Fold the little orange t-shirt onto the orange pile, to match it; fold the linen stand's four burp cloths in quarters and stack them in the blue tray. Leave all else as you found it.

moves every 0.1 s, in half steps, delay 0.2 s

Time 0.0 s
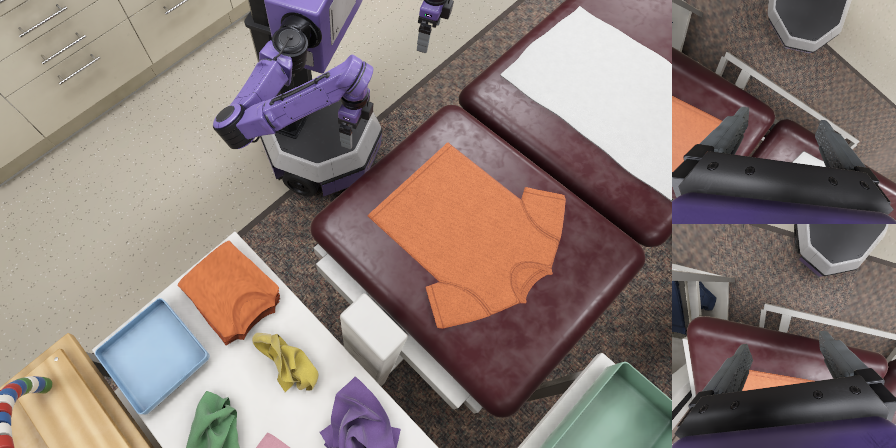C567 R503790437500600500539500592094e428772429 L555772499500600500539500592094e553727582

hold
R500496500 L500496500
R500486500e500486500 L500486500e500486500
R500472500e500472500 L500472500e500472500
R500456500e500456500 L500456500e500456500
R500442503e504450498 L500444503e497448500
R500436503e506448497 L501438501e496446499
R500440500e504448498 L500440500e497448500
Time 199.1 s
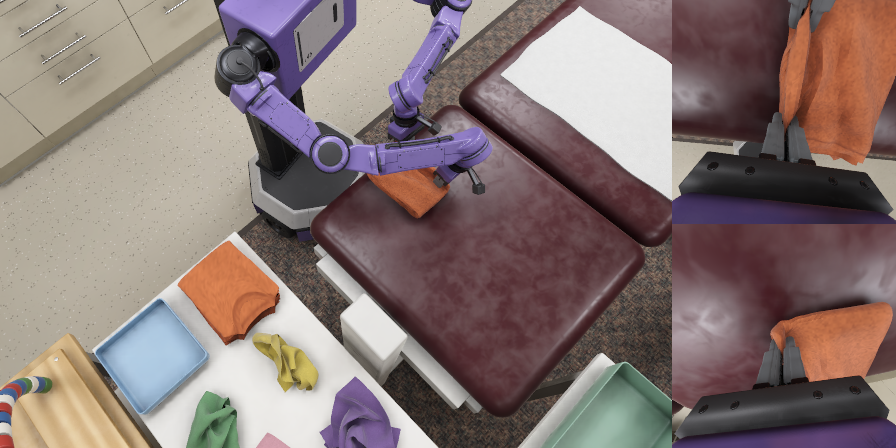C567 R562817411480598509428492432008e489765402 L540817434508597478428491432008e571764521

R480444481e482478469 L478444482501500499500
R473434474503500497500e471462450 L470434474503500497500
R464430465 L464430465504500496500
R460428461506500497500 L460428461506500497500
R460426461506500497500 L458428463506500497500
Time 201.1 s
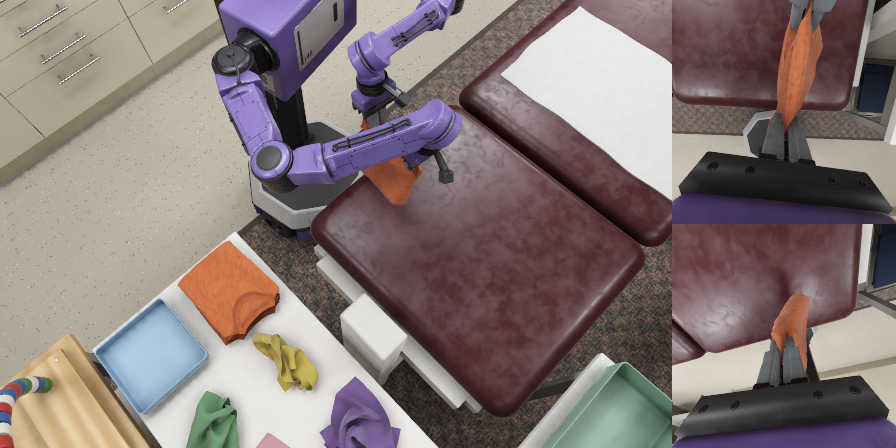C567 R536764396488598517419500442008e462733377 L518764421512598483419500442008e560730496

hold
hold
hold
hold
hold
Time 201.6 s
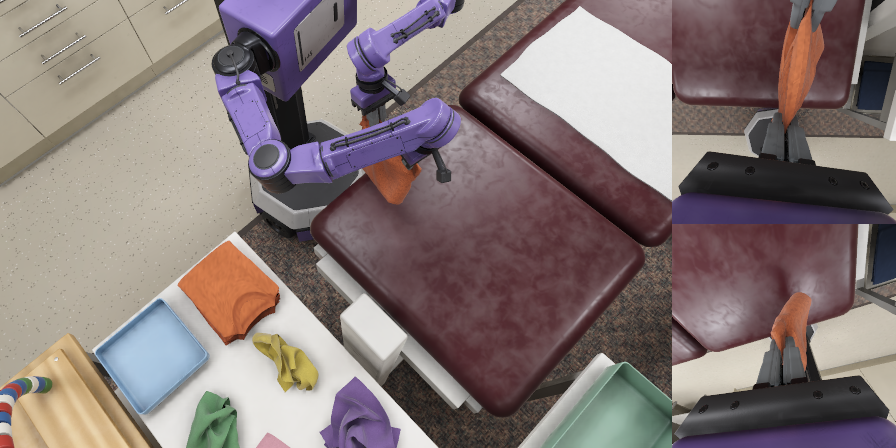C567 R536764396488598517418500442008e462732377 L518763421512598483418500442008e560730496

hold
hold
hold
hold
hold
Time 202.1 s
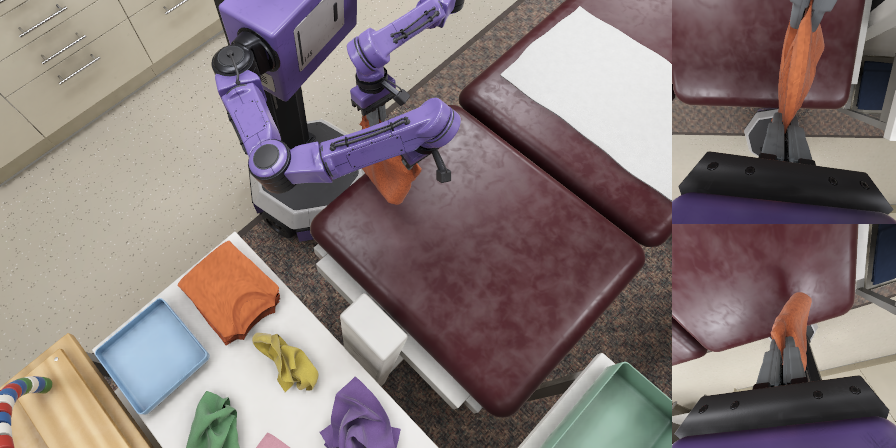C567 R536764396488598517418500442008e462732377 L518764421512598483418500442008e560730496

hold
hold
hold
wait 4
R504492507500510500500 L513492512500510500500
R507484513500520500500 L526484525500520500500
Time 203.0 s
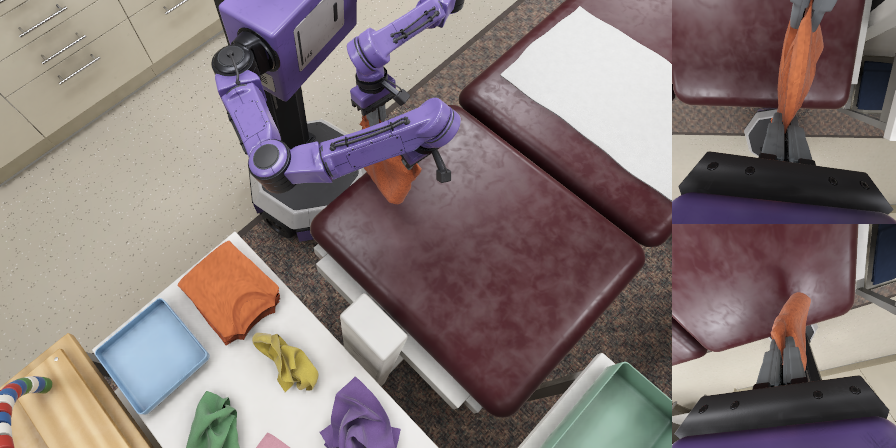C567 R536764396488598517418500442008e462732377 L518764421512598483418500442008e560730496

R510476518500528500500 L538476533500528500500
R512474522500530500500e504488504 L539474537500530500500
R510474521500530500500 L539474535500530500500
R510474518500530500500 L539476535501530501500
R509474520500530500500 L539476532503530500500
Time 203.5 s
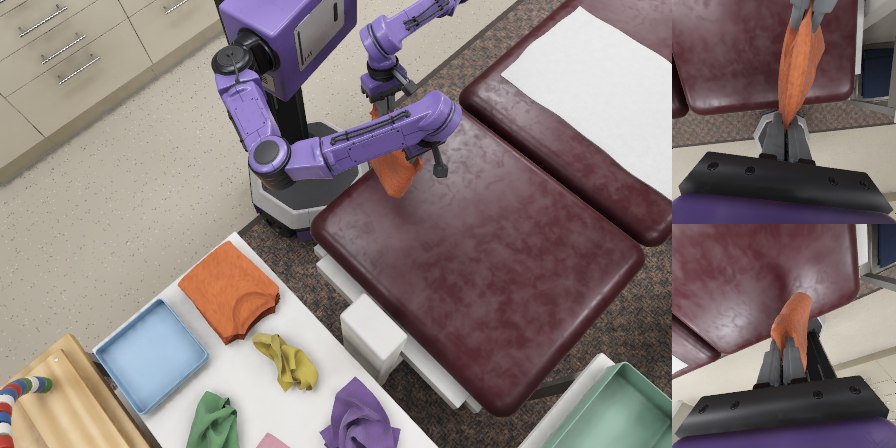C567 R538759399491598519409500458008e463730377 L525759427509598481409500458008e566729504

R509476522500532500500 L540476533501530499500
R510476524500532500500 L539476532500532500500
R509476522500530500500 L539476532500532500500
R509476522500530500500 L540476530500530500500
R508478524500530500500 L542476532500530500500
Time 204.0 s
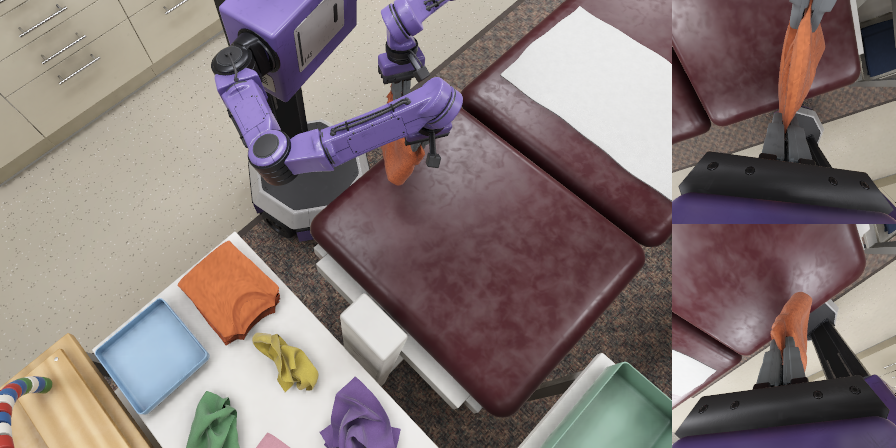C567 R540754404496598520402500479008e463725378 L533754434504598479402500479008e572727514

R509482525500530500500 L542480529500530500500
R509486528501530499500 L542486529500530500500
R509492528500530500500e503496503 L540492527503530500500
R508494527500530500500 L542496526501530499500
R508494527500530500500 L540496525500530500500
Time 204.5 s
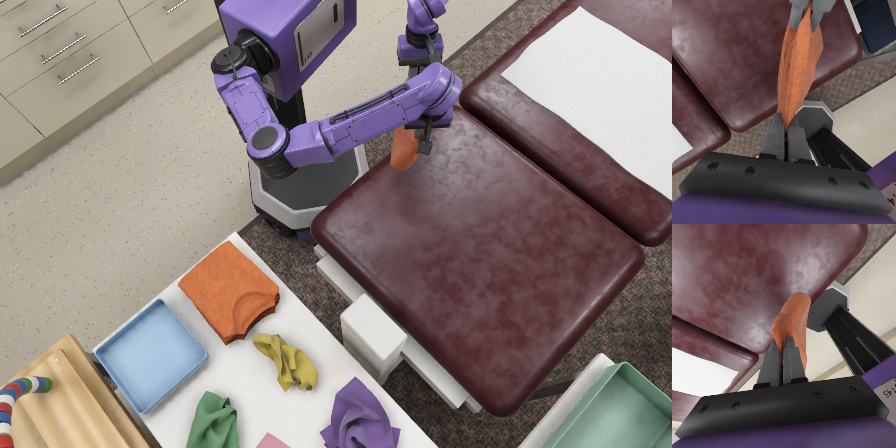C567 R542751409500598521400500501008e463722379 L542750440500598479400500501008e575725523

R508494527500530500500 L542496526500530500500
R508496530500530500500 L542496526500530500500
R509498531500530500500 L540498525500530500500
R509498531501532499500 L540498522500530500500
R509498531500532500500 L540498522500530500500
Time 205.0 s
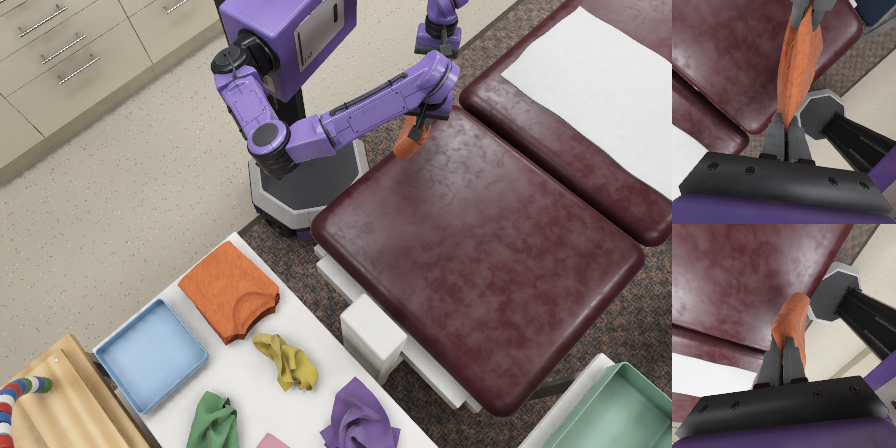C567 R543750415505598520403500523007e464720380 L551750446495598480403500523008e577725532

R509500531500530500500 L540498522500530500500
R509500534500530500500e510492507 L540500522500532500500
R512500539500532500500e511492508 L544500523500534500500
R514500544500536500500 L547500523500538500500
R515500545500540500500 L549500524500540500500
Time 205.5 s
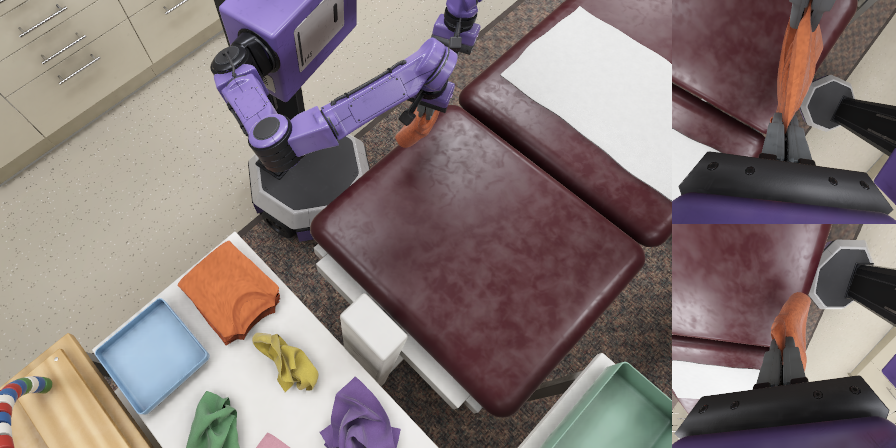C567 R546750422509598519411500545007e465717382 L560750450491598481411500545008e578725538

R515498548500540500500 L550500523501540499500
R514498549501540499500 L550498523501540499500
R515498551501540499500 L550498523501540499500
R518500551501540499500e522478524 L549500522500540500500
R520500552500540500500e526478528 L547500520500540500500
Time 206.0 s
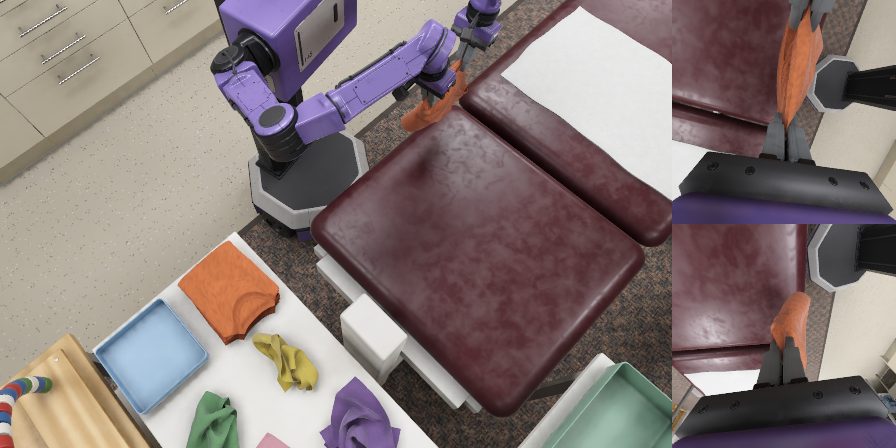C567 R549750433514598515428500569007e468712385 L571750455486598485428500569008e578723542

R521500553500540500500e528476532 L546500519500540500500
R521498553500540500500e526470536 L544500517500540500500
R521498553500542500500e526470539 L544498517500540500500
R518500551500540500500 L540498516500538500500
R512500537501528499500 L530498512500528500500
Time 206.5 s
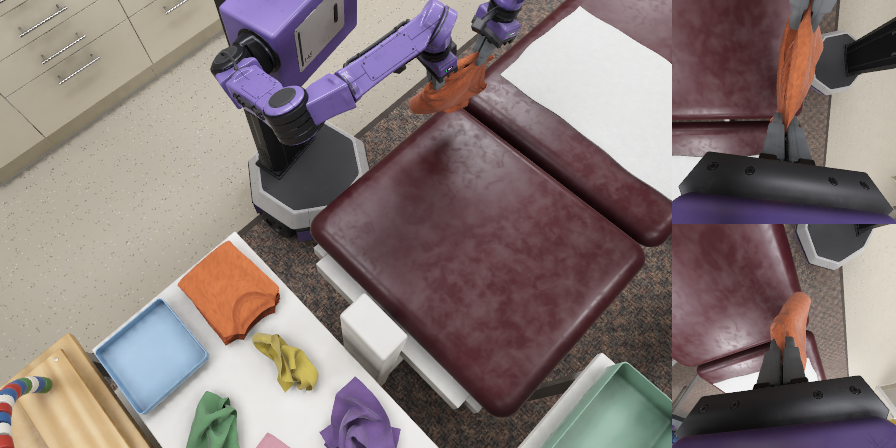C567 R554750444518598510451500587007e474706392 L581750459482598490451500587008e577721544

R506500520
L504500501
R500500500500500500500
R499500499
R500500500
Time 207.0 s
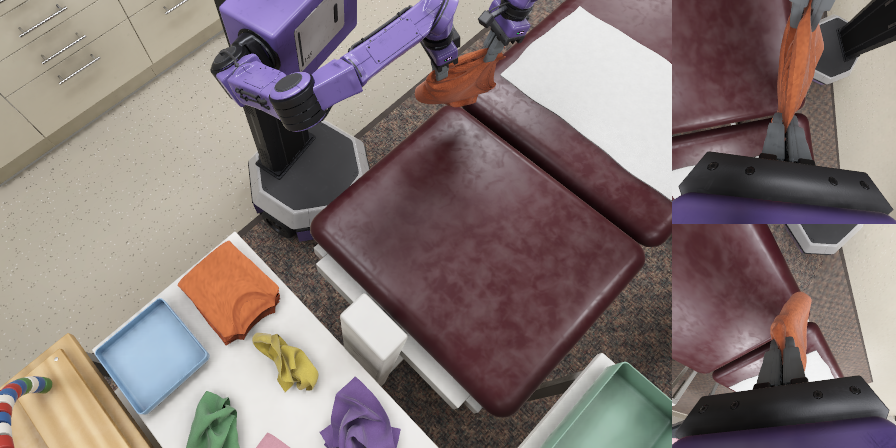C567 R555750448520598508462500593007e476704396 L584750460480598492462500592008e577719543

hold
hold
hold
hold
hold
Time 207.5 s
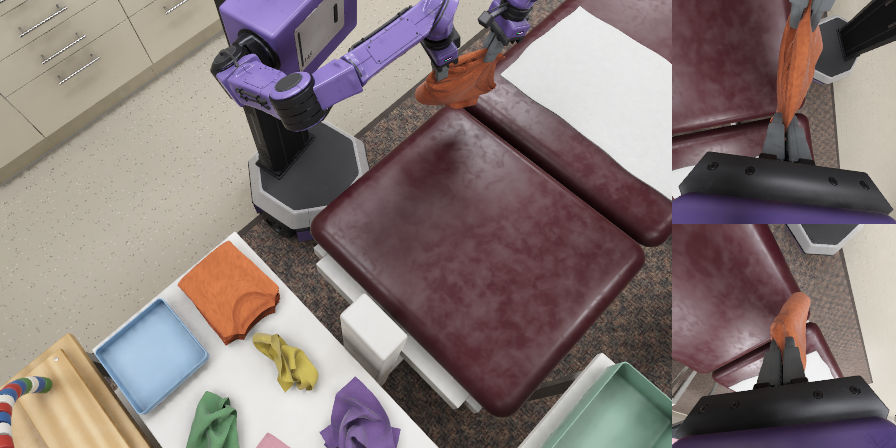C567 R555750448519598508462500592007e476704396 L584750460480598492462500592008e577719543

hold
hold
hold
hold
hold
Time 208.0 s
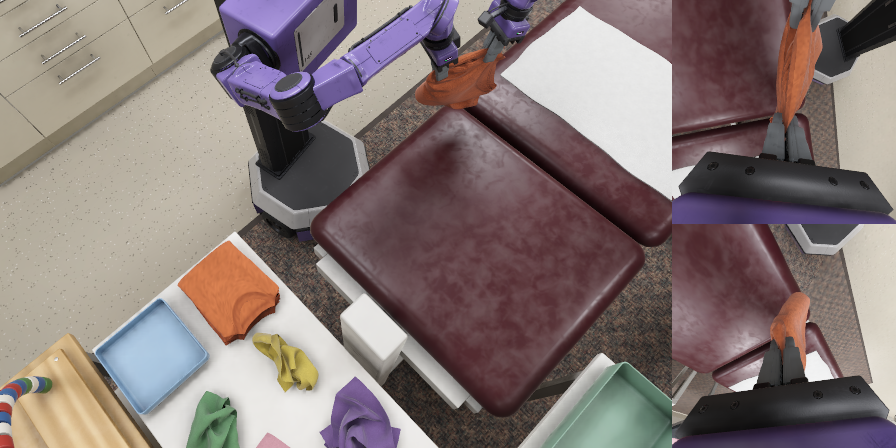C567 R555750448519598508462500592007e476704396 L584750460480598492462500592008e577719543

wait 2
B499500496
B498500489
B497500480
B495500471
B493500462
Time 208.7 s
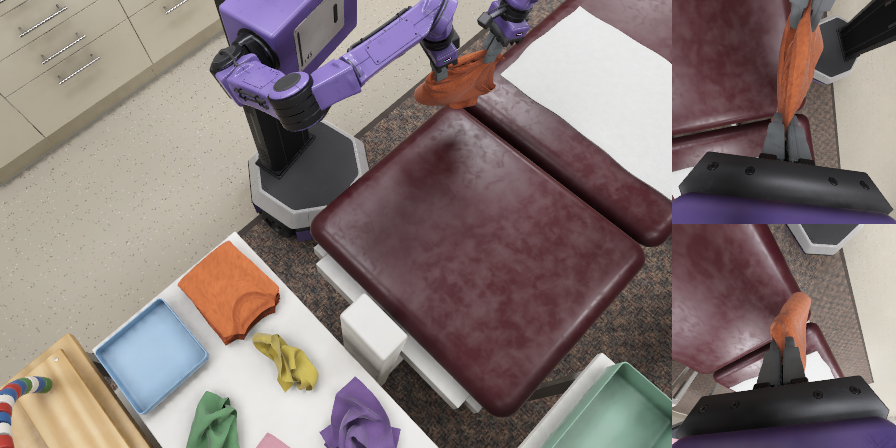C567 R554750447519598508464500593007e473704396 L583750458480598492463500593008e577719540

R496498499 L497498497 B492500455
R496498499 B491500448
R497500497500502500500 L499500499500502500500 B490501441
R499500499 L499500499 B489501434
B488501429
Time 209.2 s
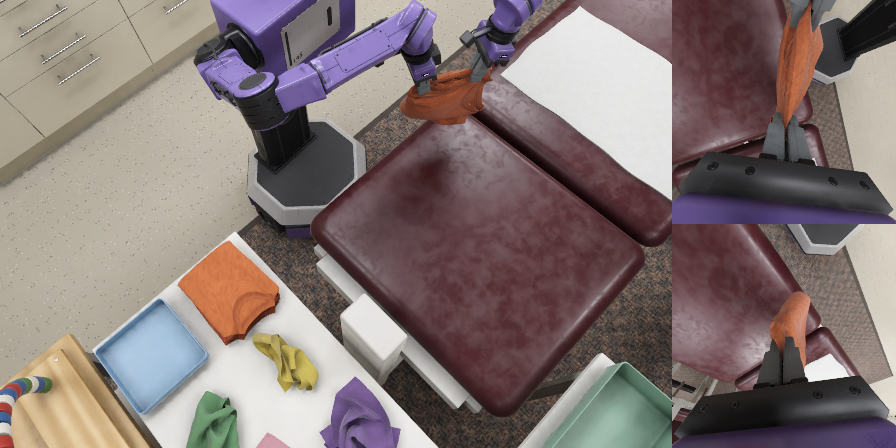C567 R540750435520598505479500598007e450704397 L571750441479598496478500598008e578719522

B487501426
B486501422
L499498501 B486501419
B485501416
R497500500 B485501415
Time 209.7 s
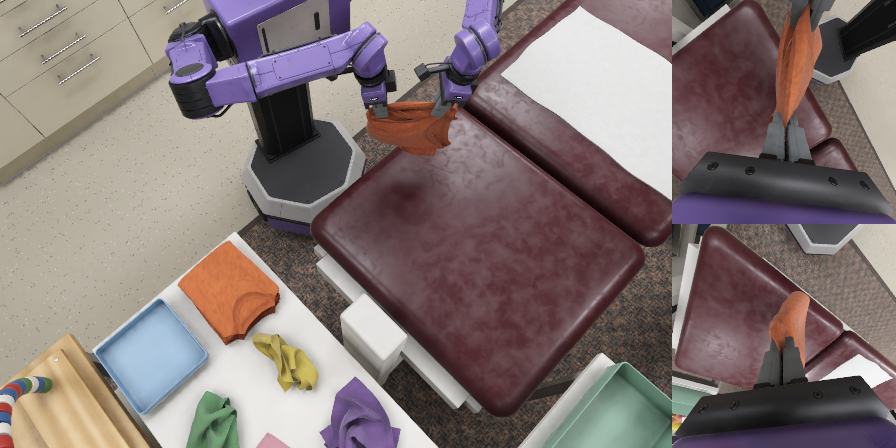C567 R514750419521598499506500600007e416704408 L545750417479598502506500600008e573719492

B485501415
B486501416
B486501417
B486501420
B486501424
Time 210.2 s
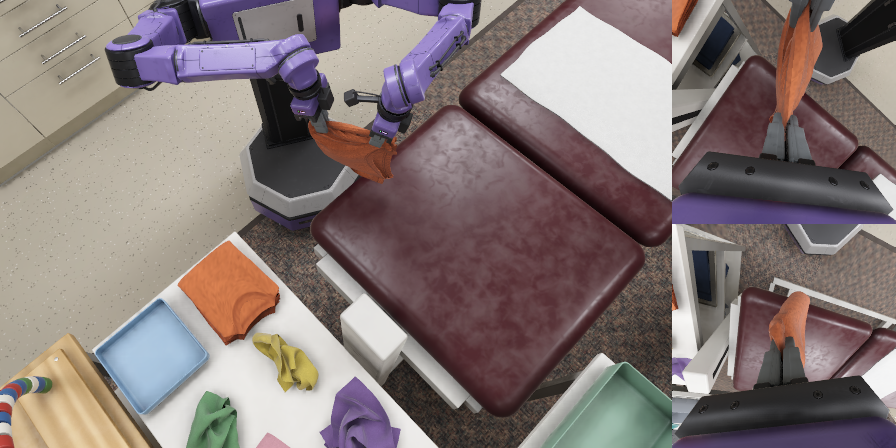C567 R479750411520598493537500593007e382704430 L508750400480598508536500593007e558719462

B487501428
R501498501 B488501433
B490501440
B491501447
R503500500 B492501454
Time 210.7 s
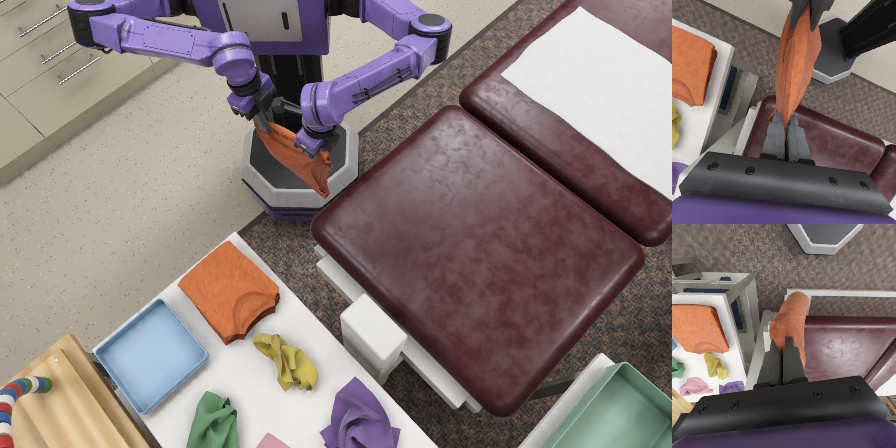C567 R448750413517598488560500580007e361704456 L473750395483598513560500580007e539719442

L503500500 B493501461
B495501469
L503500500 B496500478
B497500487
R504500498 L504500498 B500500495
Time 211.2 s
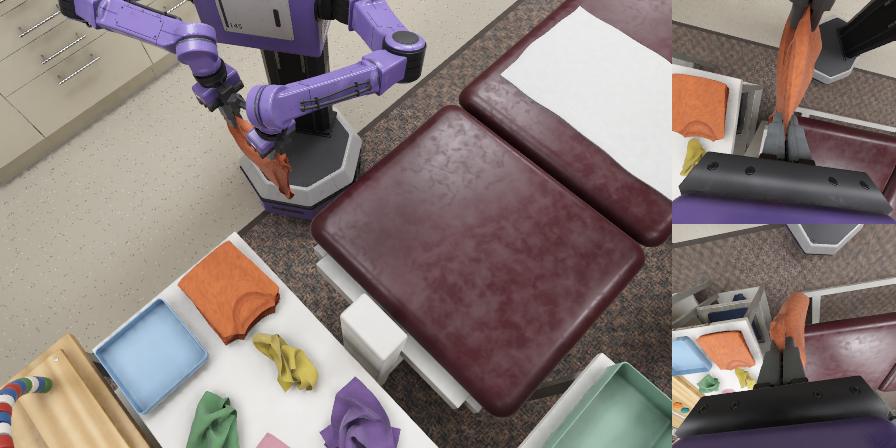C567 R432750418515598485571500570007e353704472 L454750396485598515571500570007e527719434

B507500499
B518500500
L498502496500500500500 B531500499
B542500499
B551500499
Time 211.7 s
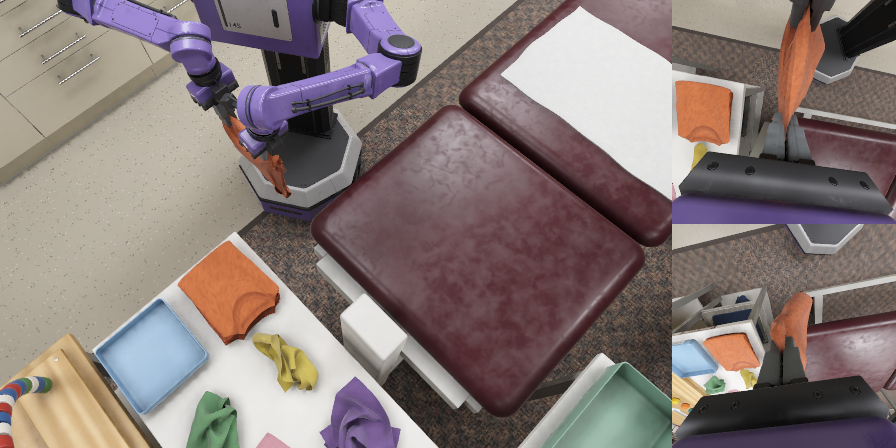C567 R431749415514598485572500569007e352703466 L452749392485598515572500569007e525719427

B558500499
L501500499 B564500499
B566500499
B566500500
R499500499500500500500 B564500500
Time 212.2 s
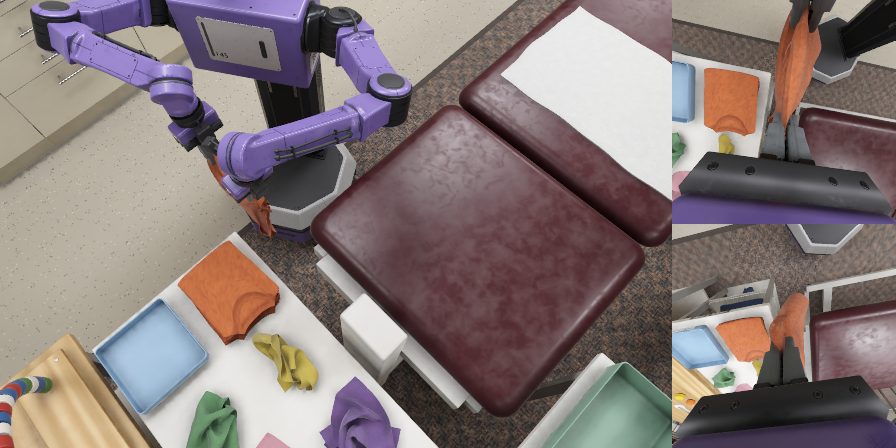C567 R423749385515598485572500569007e344703436 L445749363485598515572500569007e518719397

B560500500
B553500500
B543500500
R500498506 B533500500
B521500500
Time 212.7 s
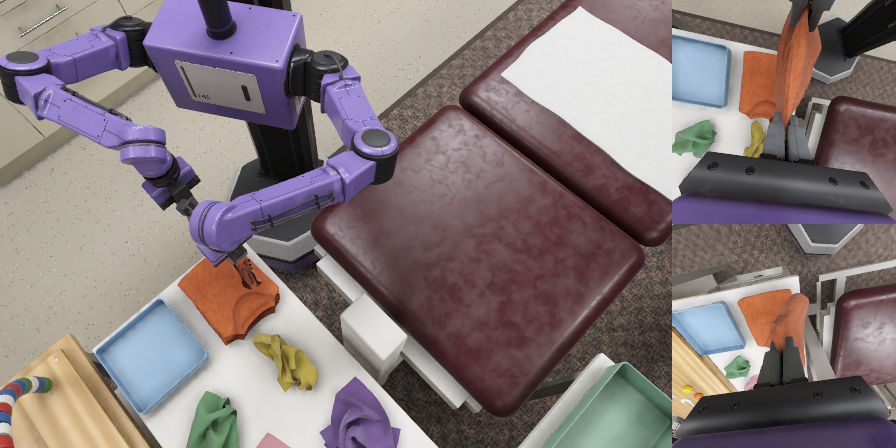C567 R415750354515598485572500569007e337704407 L437750332485598515572500569007e511719368

hold
hold
hold
hold
hold
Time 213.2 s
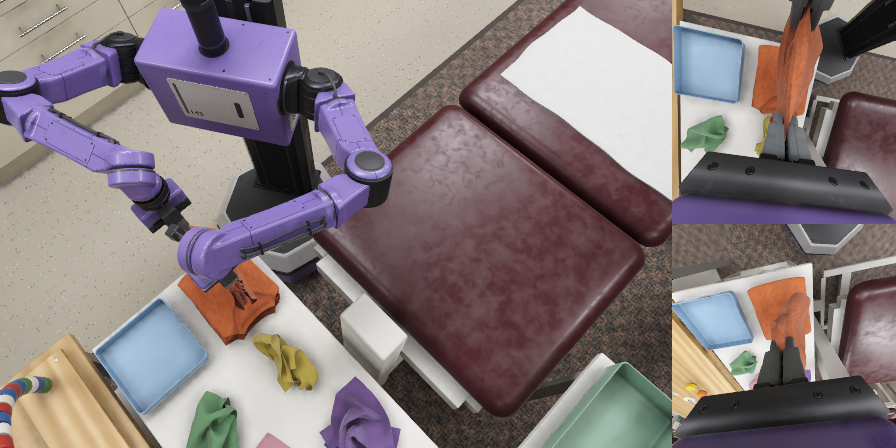C567 R413750348515598485572500569007e335704402 L435750325485598515572500569007e509719363

hold
hold
hold
hold
hold
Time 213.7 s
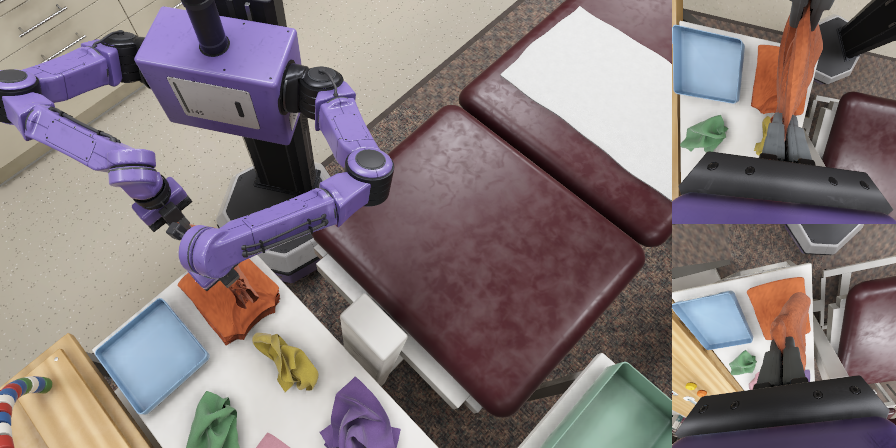C567 R413750348515598485572500569007e336704402 L435750325485598515572500569007e509719363

hold
hold
hold
hold
hold
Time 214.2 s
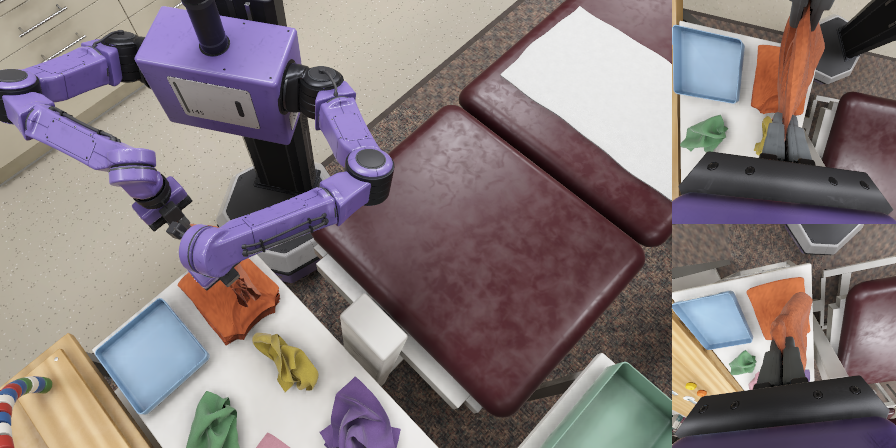C567 R413750348515598485572500569007e336704402 L435750325485598515572500569007e509719363

hold
hold
hold
hold
hold
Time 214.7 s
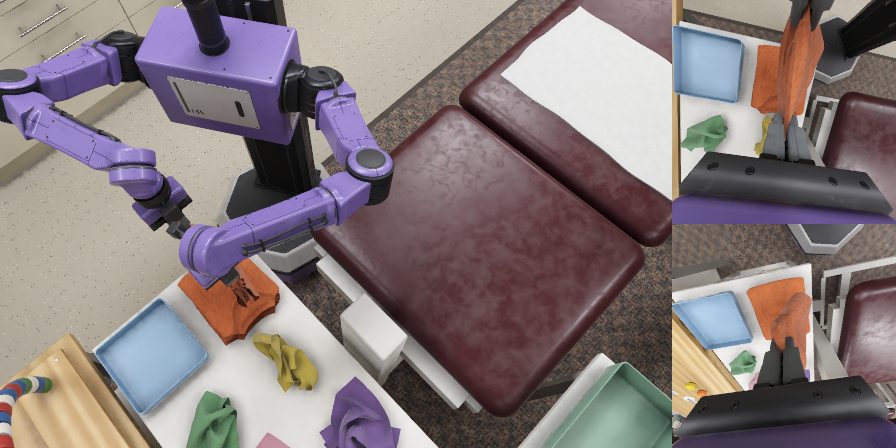C567 R413750348515598485572500569007e336704402 L435750325485598515572500569007e509719363

hold
hold
hold
hold
hold
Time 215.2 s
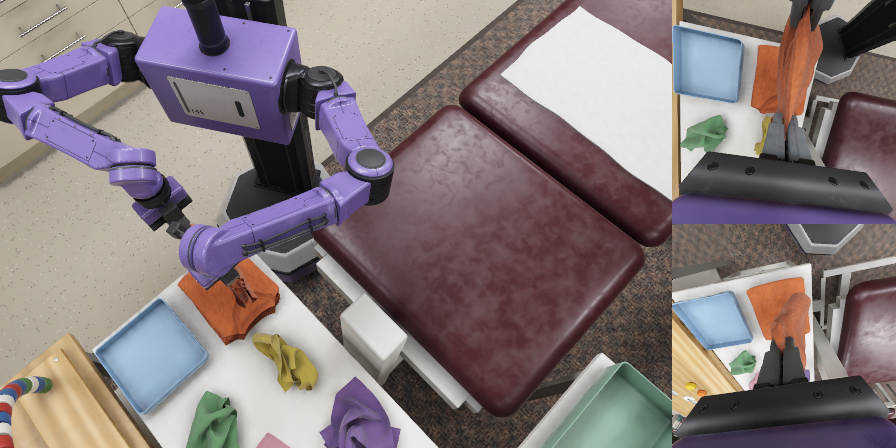C567 R413750348515598485572500569007e336704402 L435750325485598515572500569007e509719363

hold
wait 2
R496516499494500506500 L496516499494502506500
R491532497489502512500 L490530496489502512500
R487544496485502516500 L486544495485502516500
R486544495483502517500 L484544493483502517500
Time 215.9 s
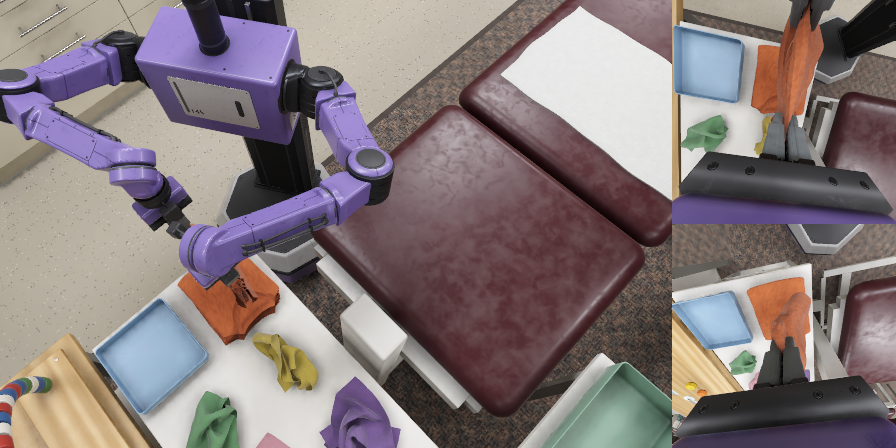C567 R413751348513598483572502569007e336703402 L435751325484598514572502569007e511721363

R480540486485502516500 L479542488485502516500
R473536479488500513500e496510496 L471536478488500513500
R467532471489500512500e493516493 L467532471489500512500
R464530468489500512500e491516495 L465532467489500512500
R465530467489502512500e494514494 L465530467489500512500
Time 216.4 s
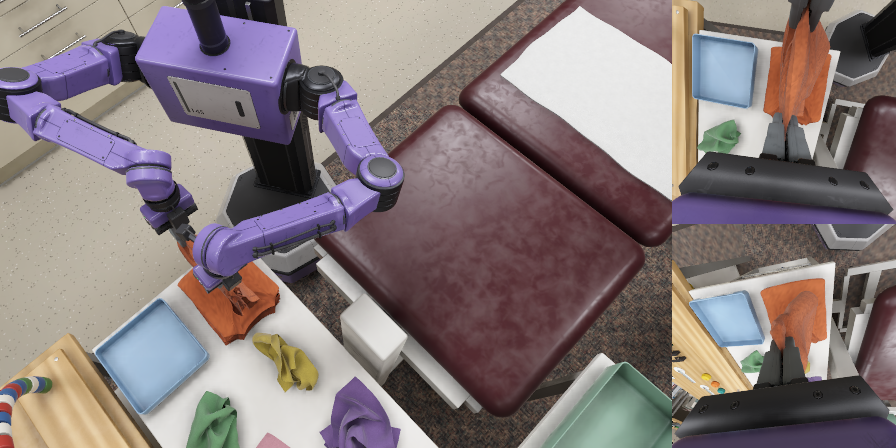C567 R409760345502596473572517568007e335704402 L430760322473596504572517568007e514729363

R467530468489502512500 L467528468488500513500
R468528470489500512500 L468528470489500512500
R468528470490500510500 L470528471490500510500
R468526470492500509500 L470528471492500509500
R467526471492500509500 L470526471489500509500
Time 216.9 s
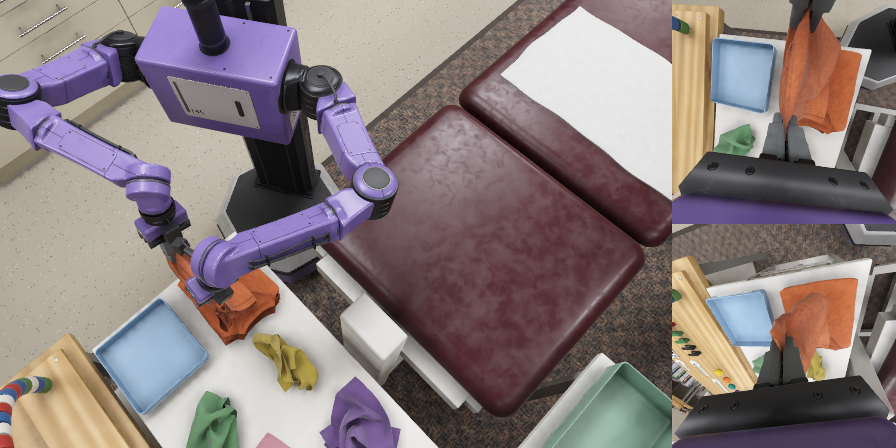C567 R402766338494594466570528566007e334707401 L423766315466594497570528566007e511734361

R468526472492500509500 L470526471489500509500
R471526475492500509500 L471524472492500509500
R480518481 L480518481494500506500
R488508489496500504500e497510497
L497502497
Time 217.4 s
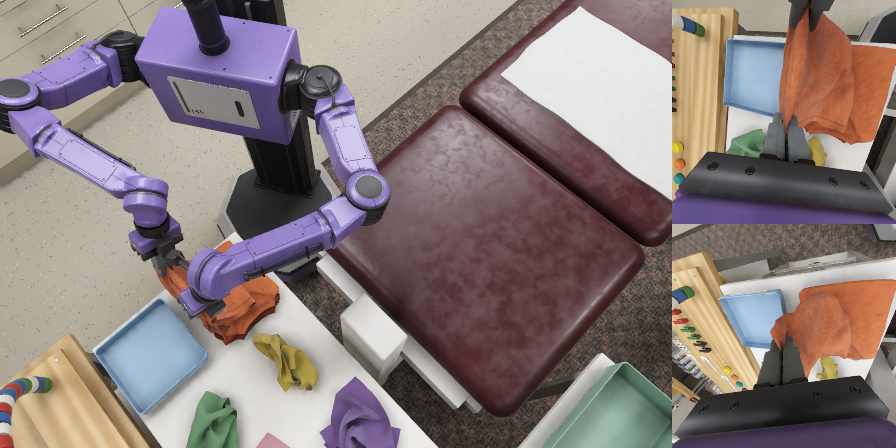C567 R395772332489591461568536564007e333710400 L417772309460591491568536564007e507737359

L500498500499500501500
hold
R501500501
hold
hold
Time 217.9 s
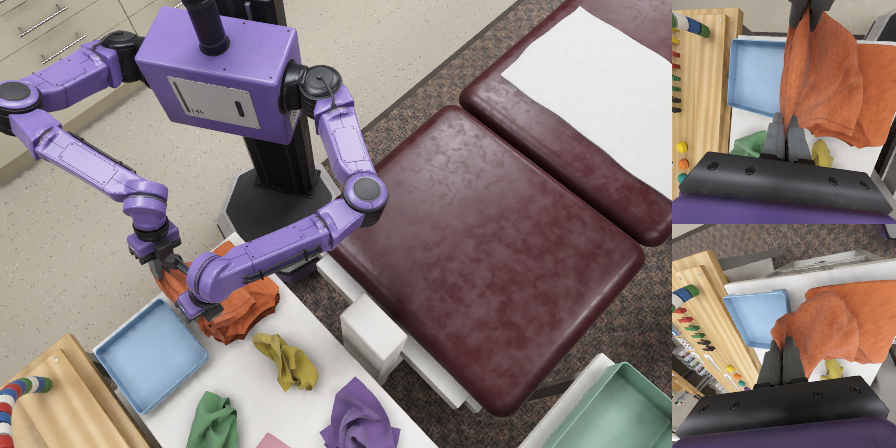C567 R394773331487591460567538564007e332711400 L416773308459591490568537563007e507738359

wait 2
R488498489499500501500 L490498490499500501500
R478498479 L478498479497500503500
R468498472497500503500 L470498471
R465498470497500503500 L467498468497500503500
R465496470 L468496470497500503500
R470496471497500503500 L470496471494500503500
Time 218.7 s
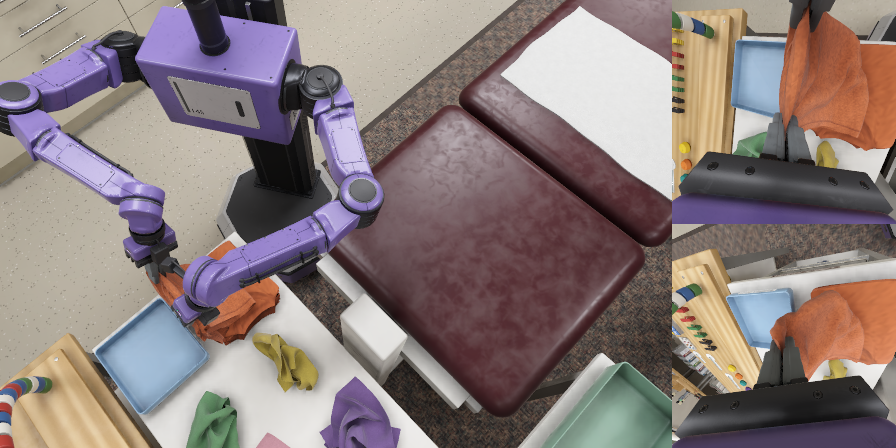C567 R391773328487590459567539564007e331711400 L412773305458590490567538563007e502738358

R480496481 L480496481
R490498490 L488498489
hold
hold
hold
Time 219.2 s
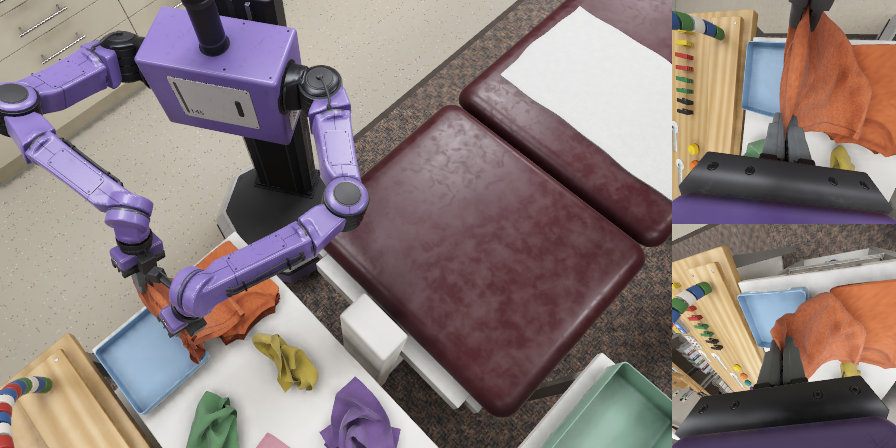C567 R386772323485590458566540563007e331712400 L407772301457589488567541562007e497737357

hold
hold
hold
hold
R512502511e503502497 L513502512
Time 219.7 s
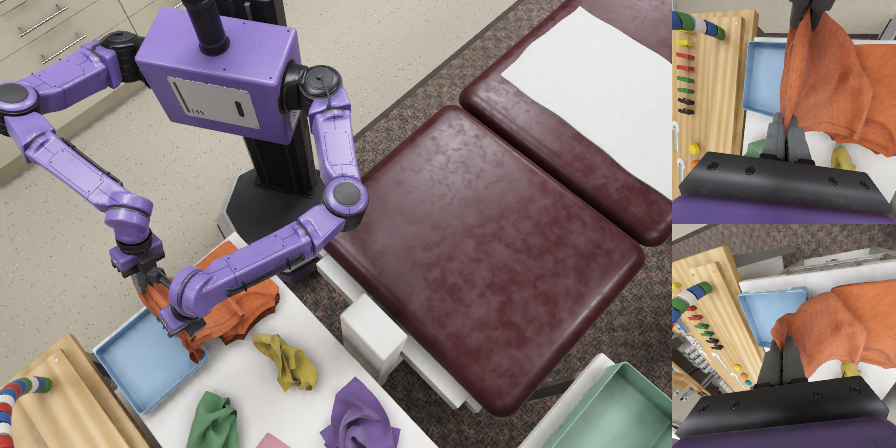C567 R386772323485590458566540563007e331712400 L407772301457589488567541562007e497737357

R523504522e504498498 L525504524
R533506532e508496497 L533506532
R536504535 L536506535501500501500
R536506535 L536506535
R533508535 L535508533
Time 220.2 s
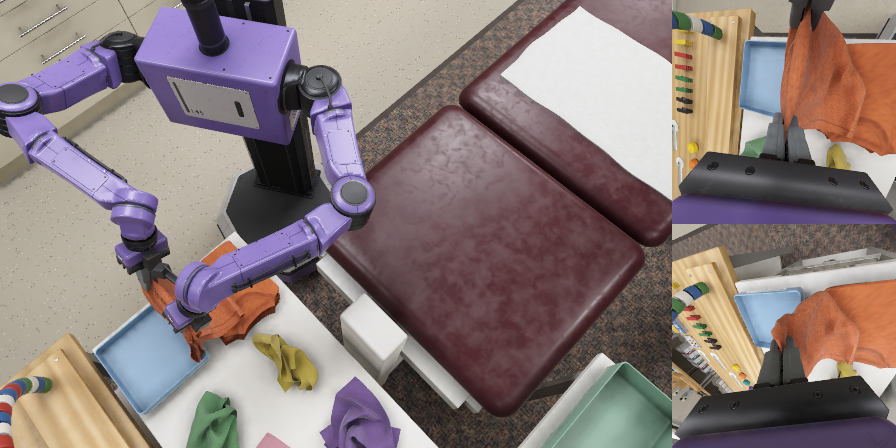C567 R390773327485589458566541563007e332711400 L411773304457589487567541562007e504738358

R536514537e508490500 L538512536e547516517
R539518537e517494494 L539518540
R542524540e520496491 L541524542
R542526540e524496490 L542526540
R539530537e524498490 L538530536
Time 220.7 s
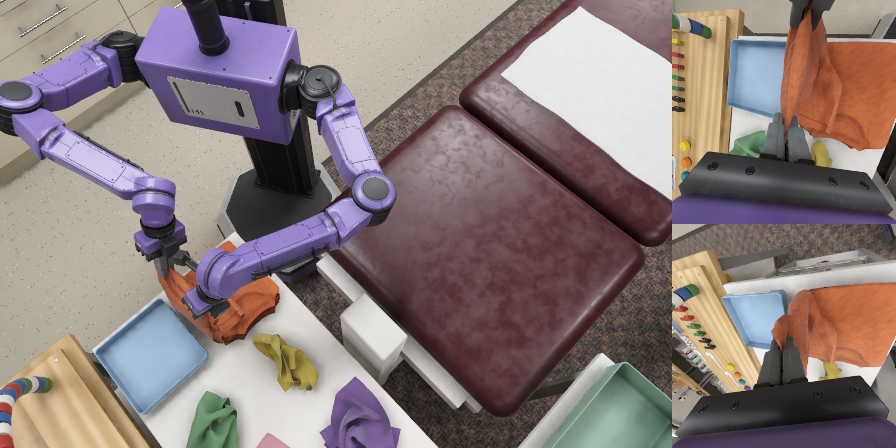C567 R398775334485589458566541563007e335709399 L419775312456589487566541562007e515741362

R535534533e524502490 L535534533
R532538530e522506488 L532538530
R530538532e522506488 L532538530
R530538532e522506488 L532538530
R530536529e525506488 L529536530
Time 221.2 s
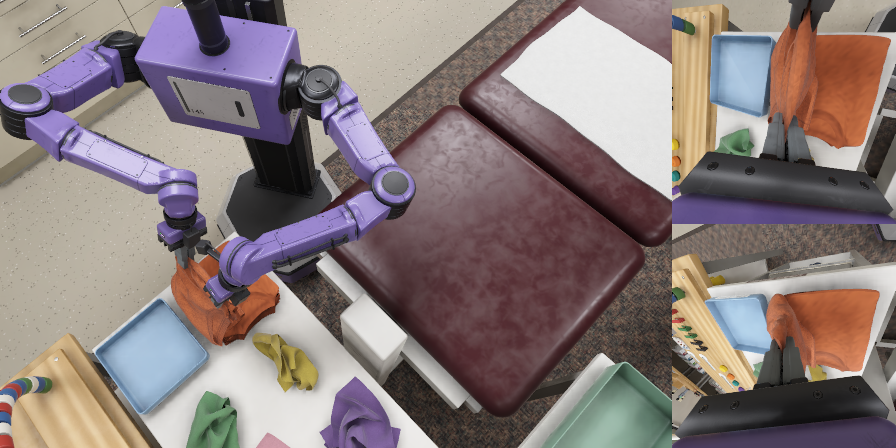C567 R406783342485589458566541563007e340710397 L427783319456589488566541563007e524745368

R522526521e520506491 L520526522
hold
L503504503
hold
hold
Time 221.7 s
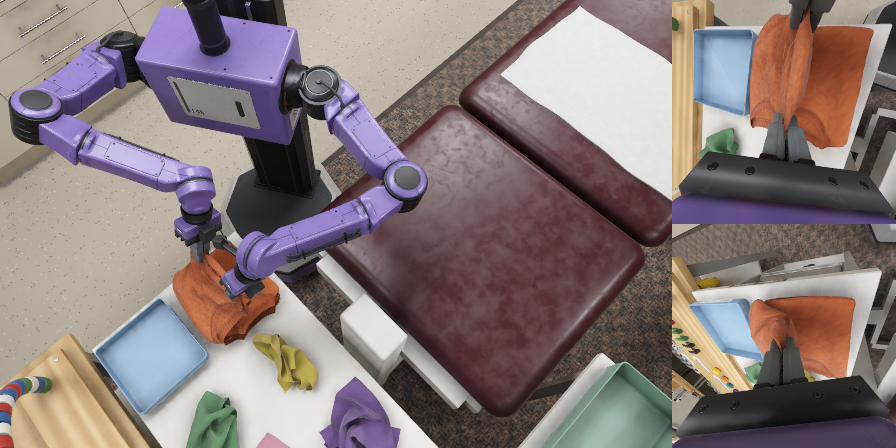C567 R411788346485589458566541563007e344711395 L432788324456589488566541563007e529746371

hold
hold
hold
R509510508 L509508508
R517520517 L517518517
R525528524 L525528524
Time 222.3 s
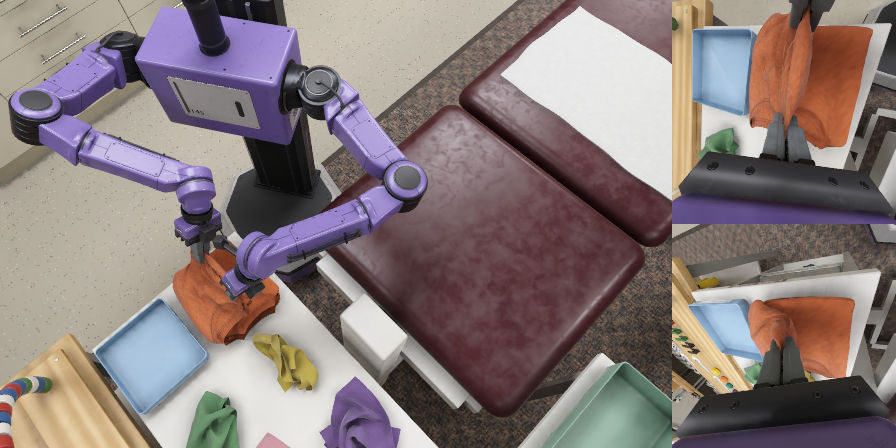C567 R411789347485589458566540563007e344711395 L432789324457589488566541563007e529746371

R527528526 L526528525
R526528525 L526530525
R525528526e527508490 L526528525
R523530525e525512488 L526530525
R526532525e528514488 L526532525
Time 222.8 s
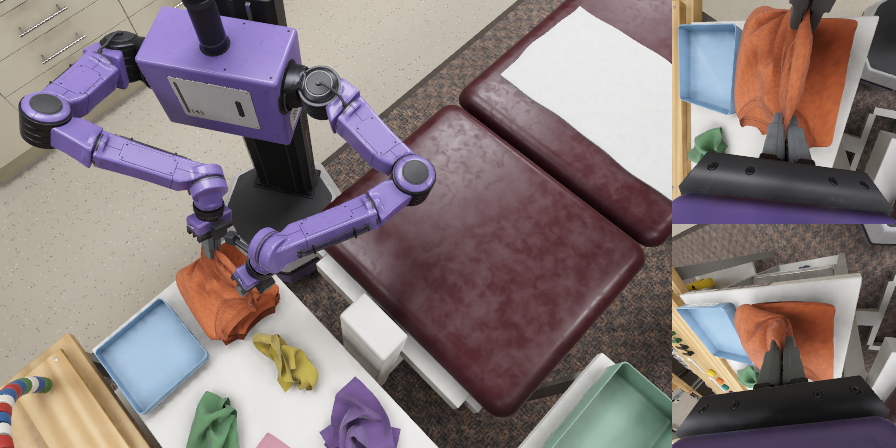C567 R416795352485589458566541563007e349712393 L438795329456589488566541563007e535747376

R526532525e529514489 L526532525
R525532524e528512491 L525532524
R517522517e520508494 L517522517
Re511504497
hold
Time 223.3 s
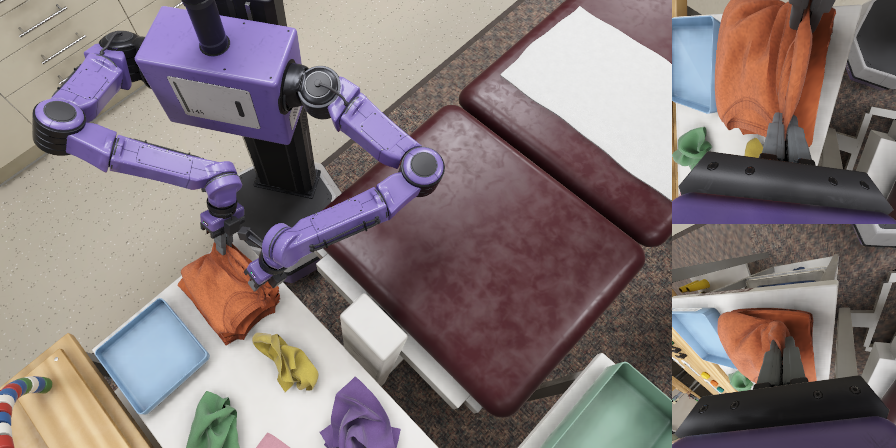C567 R421801357485589458566541563007e355714391 L443801334456589488566541563007e540748382

hold
hold
R503502506 L504502504
R506504508 L507504507
R512506511 L512506511
R512506511500500500509 L512506511500500500510
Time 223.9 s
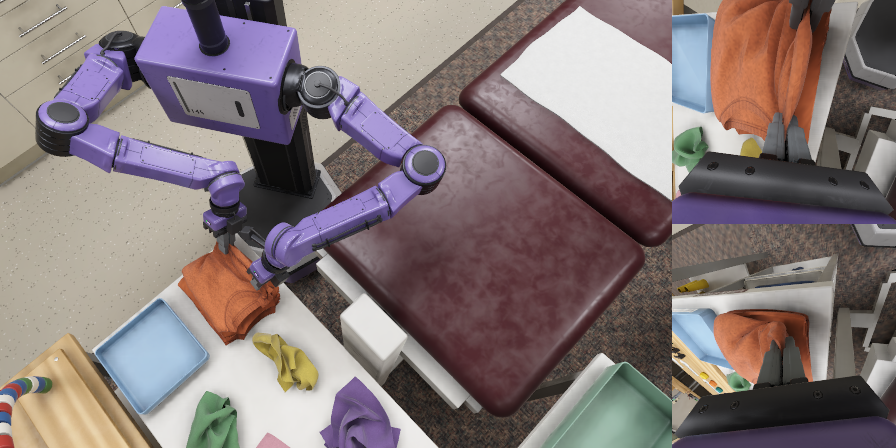C567 R422802357485589458566541563007e356715390 L443802334456589488566541563007e541748383

R512506511 L512506511501500499508
R510506510500500500516 L510504510501500499516
R509504508 L509504508
R510504510 L510504510
R517502517 L519504518
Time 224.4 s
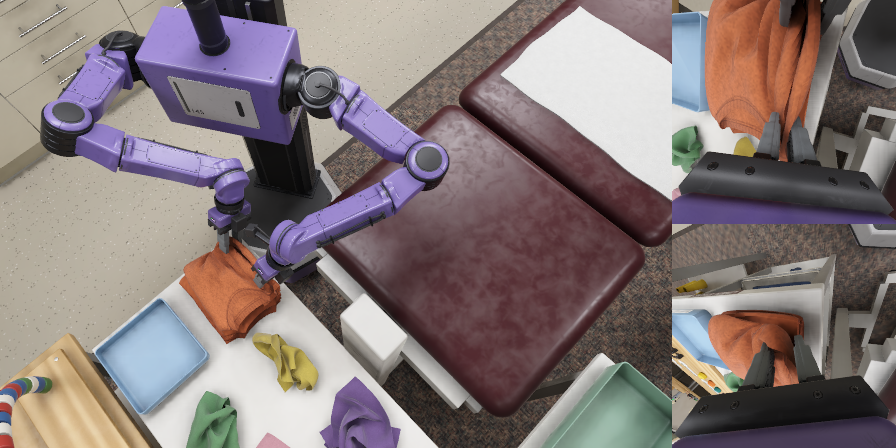C567 R424803359485589458566541563032e359715390 L446803337457589488566540563031e542748385

R527502526e527502498 L527502526
R535502533e532502498 L535502533
R538502536e535504498 L535502536
R538504536 L535504536500500500500
R535498533 L535498536
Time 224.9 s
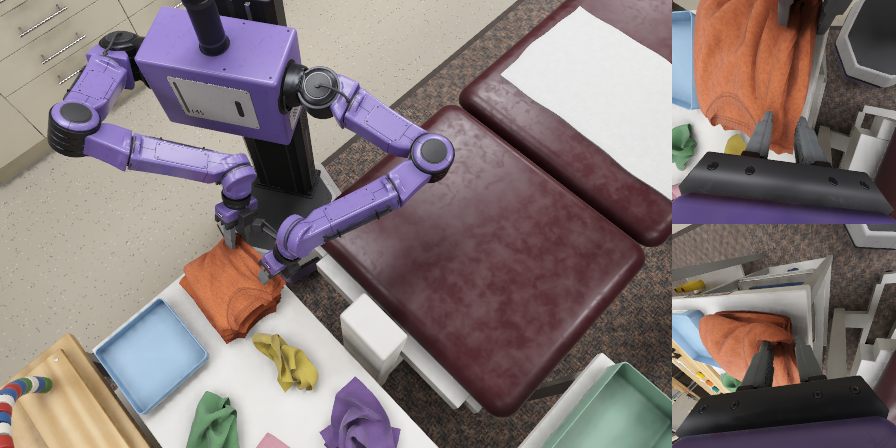C567 R429804364485589458566541563032e364715390 L451804341457589488566541563032e547745391

R532466530506500494500 L533466532506500494500
R525430526511502488500e479474510 L526430525511500488500
R502414504514500483500e438476510 L501414501515500484500
R477420481517500483500e415488508 L475418479517500483500
R460428461517500483500e405498509 L458428463517500483500
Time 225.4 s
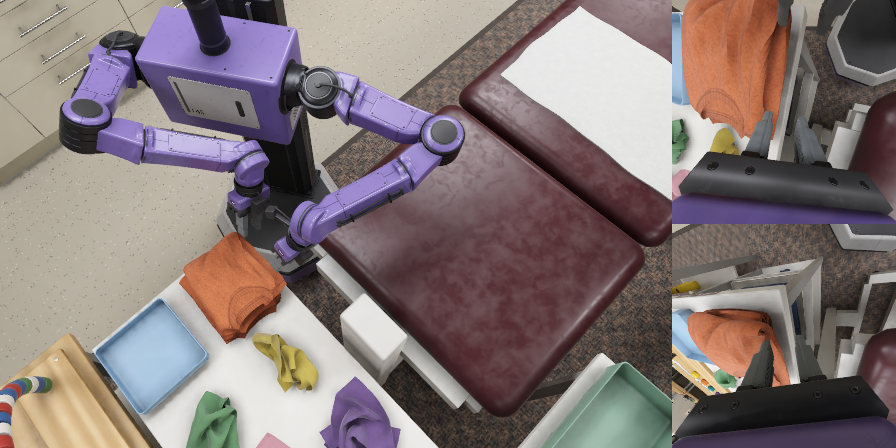C567 R436797371488591461568536564032e365711391 L458797348460591491568536564032e550742397

R452434454517500483500e405506512 L452432454517500483500
R452432454517500483500e413508516 L454432456517500483500
R457436459515500484500e425508517 L455432460515500484500
R470454471e452506512 L467452474511500488500
R483478486506500494500e478504506
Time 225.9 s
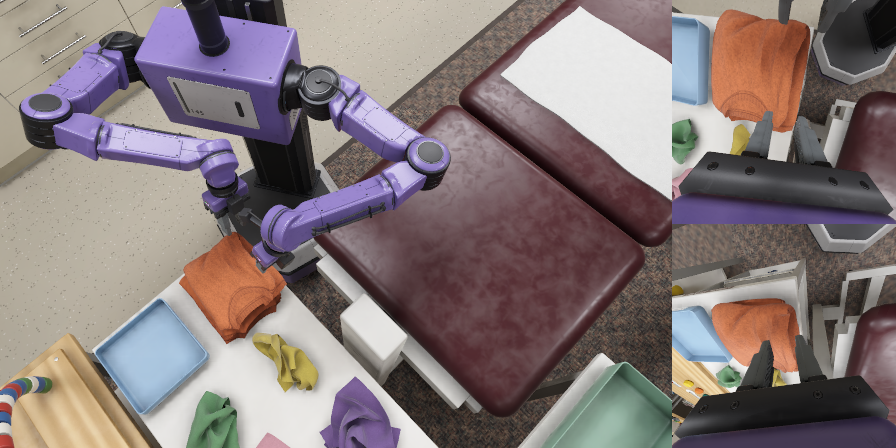C567 R428781363501596472571519568032e345712394 L450782340472596502571519568032e536741377

hold
L503498500
hold
hold
hold
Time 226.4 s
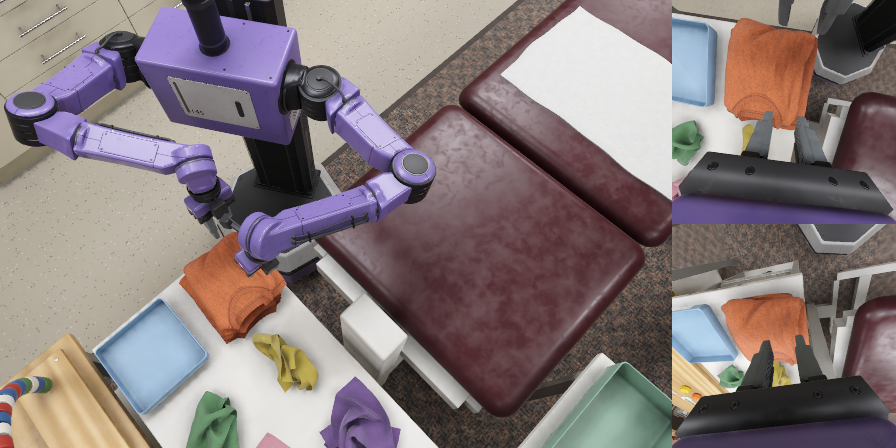C567 R425777360505597475572514568032e342712395 L447777338476597506572514568032e532739374

hold
L499500501
L497500500
L497500500
R499500499
